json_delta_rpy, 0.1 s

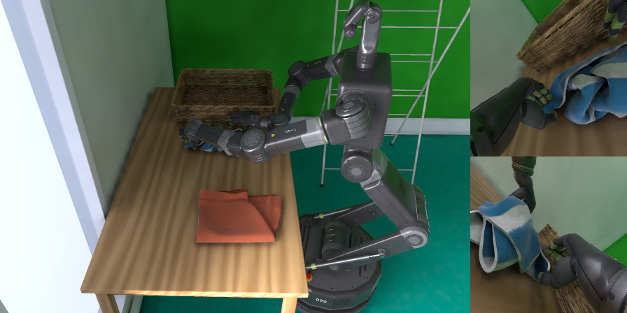R 506 -120 41, 65 -25 -72, 76 10 64, 43, tips 15 19 124, 21 76 125, 4 77 126, -13 75 122, -27 78 109. L 665 21 22, 11 -16 -98, -56 81 -19, 25, tips 16 -30 123, 21 -71 125, 4 -69 125, -13 -68 122, -28 -70 110. Base. Camera 98 1342 1080, 21 -75 -62, -96 -27 0

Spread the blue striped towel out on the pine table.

{"right": {"position": {"x": -0.1, "y": 0.0, "z": -0.8}, "grip": 0.35, "thumb": {"thumb_x": -0.1, "thumb_y": -3.4, "thumb_z": 1.0}, "index": {"index_x": 0.0, "index_y": 0.9, "index_z": 0.5}, "middle": {"middle_x": 0.0, "middle_y": -1.0, "middle_z": 0.4}}, "left": {"grip": 0.00, "thumb": {"thumb_x": 0.5, "thumb_y": -5.1, "thumb_z": -2.5}, "index": {"index_x": -0.5, "index_y": 3.4, "index_z": -1.0}, "middle": {"middle_x": 0.0, "middle_y": 2.2, "middle_z": -0.4}, "ring": {"ring_x": 0.0, "ring_y": 1.6, "ring_z": 0.0}, "little": {"little_x": -0.1, "little_y": 1.5, "little_z": 0.0}}}
